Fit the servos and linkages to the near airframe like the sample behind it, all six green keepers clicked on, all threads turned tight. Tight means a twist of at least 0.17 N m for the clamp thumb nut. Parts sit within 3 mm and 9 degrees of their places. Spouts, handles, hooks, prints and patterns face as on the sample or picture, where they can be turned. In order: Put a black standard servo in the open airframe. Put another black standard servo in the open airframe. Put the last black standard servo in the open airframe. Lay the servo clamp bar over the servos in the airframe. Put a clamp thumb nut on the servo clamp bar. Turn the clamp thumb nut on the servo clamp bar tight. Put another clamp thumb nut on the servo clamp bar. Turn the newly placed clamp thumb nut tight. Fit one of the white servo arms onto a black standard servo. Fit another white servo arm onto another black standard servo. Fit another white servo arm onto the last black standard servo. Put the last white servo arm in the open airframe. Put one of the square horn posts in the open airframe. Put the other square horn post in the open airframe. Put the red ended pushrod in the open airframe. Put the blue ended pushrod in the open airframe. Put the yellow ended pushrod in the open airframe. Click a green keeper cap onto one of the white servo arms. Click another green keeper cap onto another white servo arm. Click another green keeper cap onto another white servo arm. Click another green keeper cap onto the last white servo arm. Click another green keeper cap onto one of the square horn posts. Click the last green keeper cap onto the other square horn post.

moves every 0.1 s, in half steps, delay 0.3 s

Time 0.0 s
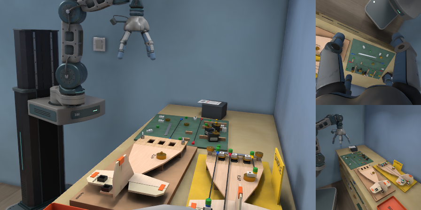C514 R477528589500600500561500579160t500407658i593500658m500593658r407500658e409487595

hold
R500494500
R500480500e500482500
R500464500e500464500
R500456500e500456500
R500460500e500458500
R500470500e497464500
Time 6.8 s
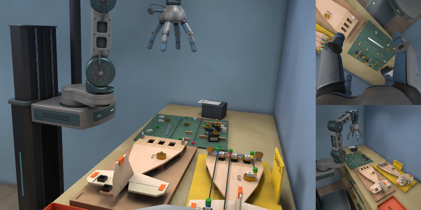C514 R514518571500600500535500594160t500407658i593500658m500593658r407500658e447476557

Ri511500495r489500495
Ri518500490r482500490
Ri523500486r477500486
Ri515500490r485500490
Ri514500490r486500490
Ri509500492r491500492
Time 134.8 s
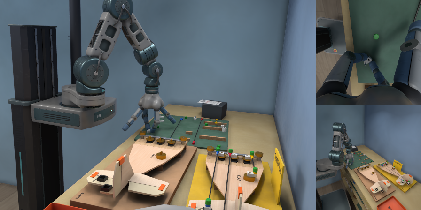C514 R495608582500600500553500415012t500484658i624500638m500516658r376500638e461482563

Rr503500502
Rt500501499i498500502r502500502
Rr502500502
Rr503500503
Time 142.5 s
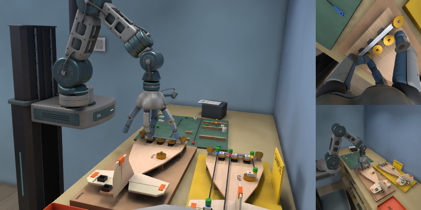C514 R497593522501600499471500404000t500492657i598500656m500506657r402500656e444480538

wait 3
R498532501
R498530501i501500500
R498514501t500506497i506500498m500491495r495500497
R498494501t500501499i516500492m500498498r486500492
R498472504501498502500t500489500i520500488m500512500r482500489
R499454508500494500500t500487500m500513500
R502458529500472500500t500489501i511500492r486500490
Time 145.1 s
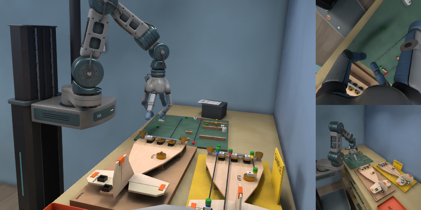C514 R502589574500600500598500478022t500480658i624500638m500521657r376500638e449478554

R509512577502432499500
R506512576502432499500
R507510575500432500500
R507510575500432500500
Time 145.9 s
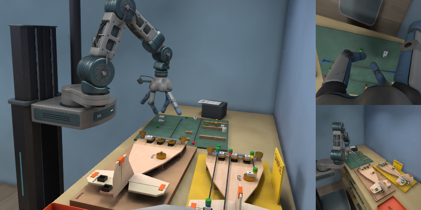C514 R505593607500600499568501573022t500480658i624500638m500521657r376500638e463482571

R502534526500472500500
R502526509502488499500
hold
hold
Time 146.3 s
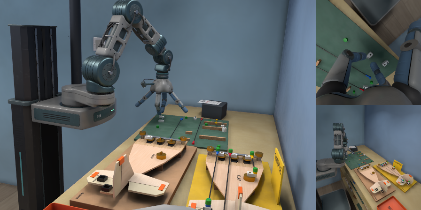C514 R507598621500600499529501596022t500480658i624500638m500521657r376500638e469486582

hold
R500512500
R500526500
R499530498
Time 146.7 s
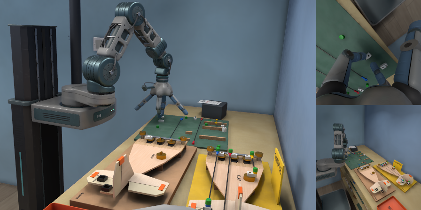C514 R507601622500600500524500597022t500480658i624500638m500521657r376500638e471487584

R499526498
R499516498
hold
hold
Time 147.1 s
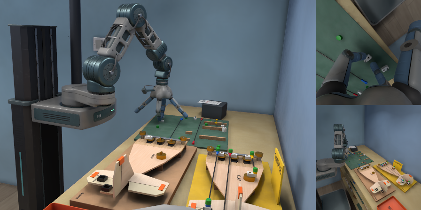C514 R507606622500600500524500597022t500480658i624500638m500521657r376500638e472489585

Rt500505500m500496500
hold
Rt500506500m500495500
Rt500506500m500495500
Rt500506499m500495500
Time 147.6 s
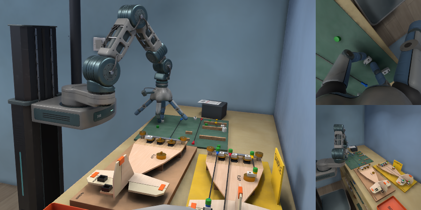C514 R507608622500600500524500597021t500480658i624500638m500520657r376500638e473490586

Rt500502499m500499500
Rt500502498i499500501m500498498r501500501
Ri498500502r502500502
Rt500502499
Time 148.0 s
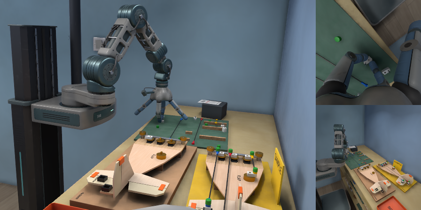C514 R507608622500600500524500597010t500486658i624500638m500516658r376500638e473489586

Ri498500502r502500502
hold
hold
R500478500
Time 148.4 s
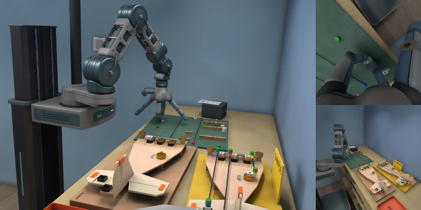C514 R507608622500600500524500597010t500486657i622500640m500516657r377500640e473490586

R500458493
R502450470
R505454444
R508462418500502500500
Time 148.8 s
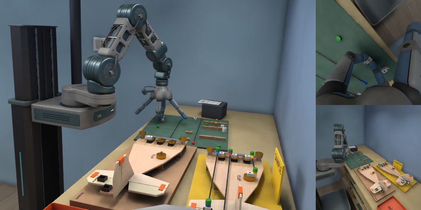C514 R507605622501600500524500597010t500486657i621500641m500516657r379500641e472489585

R510472404
R509480397498502501500
R509484397
R509486397
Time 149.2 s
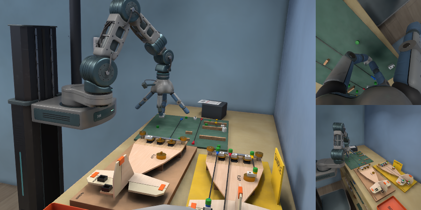C514 R508596608501600500525499597010t500486657i621500641m500516657r379500641e466484575

R511486396500502500500
R510486394
R508486395
R509484397498502501500
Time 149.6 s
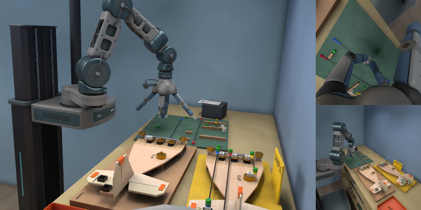C514 R510592586500600500525500597010t500486657i621500641m500516657r379500641e460481563

R512484397
R512486397
R509486397499502498500e486508463
R509484397
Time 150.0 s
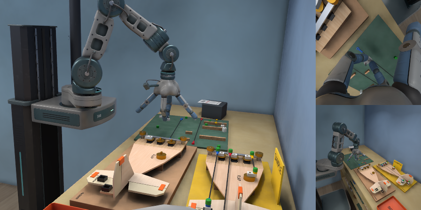C514 R512589563500600500527500596010t500486657i621500641m500516657r379500641e455480553

R508484395500502500500
R511486396
R510490399498502501500
R507498411
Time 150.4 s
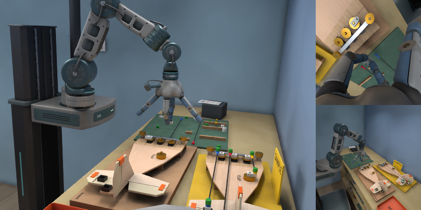C514 R514585540500600500527500596010t500486657i621500641m500516657r379500641e453481545

R507510427499502498500
R504526456
R502534483
R502524499
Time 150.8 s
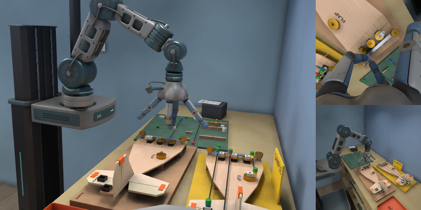C514 R515584520499600501528500596010t500486657i621500641m500516657r379500641e455484538

hold
hold
hold
R500506500
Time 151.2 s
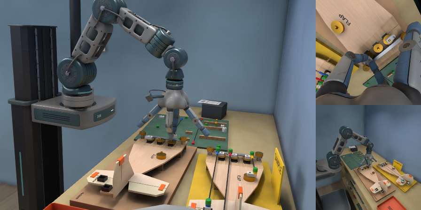C514 R516589516500600500529500596010t500486657i621500641m500516657r379500641e458486534

R500510500
R500512500
R501514502
R500514500
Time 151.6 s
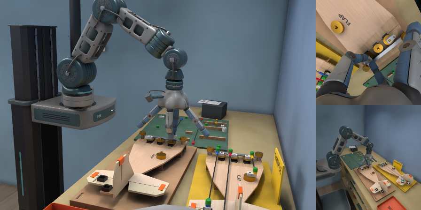C514 R516590516500600500529500596010t500486657i621500641m500516657r379500641e458486535

R500512500
R498508501
hold
hold
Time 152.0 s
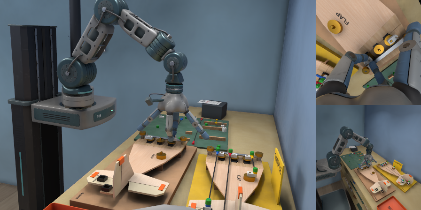C514 R516593516500600500529500596010t500486657i621500641m500516657r379500641e459487534

hold
Rt500501500m500498500
Rt500501500m500499500
Rt500498500m500502500
Rt500497500m500503500
hold
Rt500497500
Ri502500498m500500499r499500499
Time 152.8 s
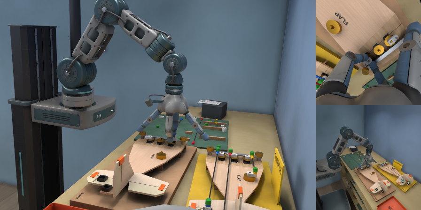C514 R516594516500600500529500596012t500486658i621500641m500517657r379500641e459487534

Rm500499500
R502494499t500499500m500499500r498500498
R500486500m500500501
R500482500i501500499
R500482503i501500499m500501500r499500499
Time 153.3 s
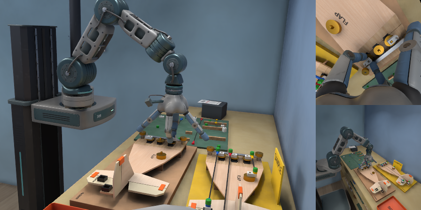C514 R516594516500600500529500596017t500482658i622500640m500518657r378500640e459487534

R501488504i501500499r499500499
hold
hold
Rt500505500m500495500
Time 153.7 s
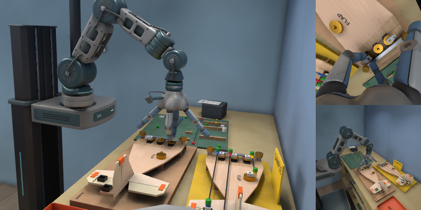C514 R516590516500600500529500596018t500481658i623500639m500519658r377500639e458486535

hold
Rt500506500
Rt500506500m500495500
Rt500506500m500495500
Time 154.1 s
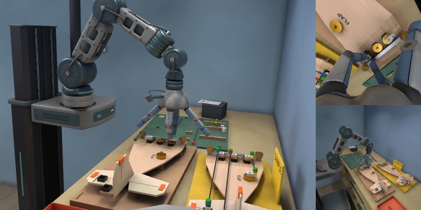C514 R516590516500600500529500596014t500483658i624500639m500517657r376500638e458486535

Rt500506500m500495500
Rt500505500m500495500
R500504500m500495500
R500510500t500504498m500494498
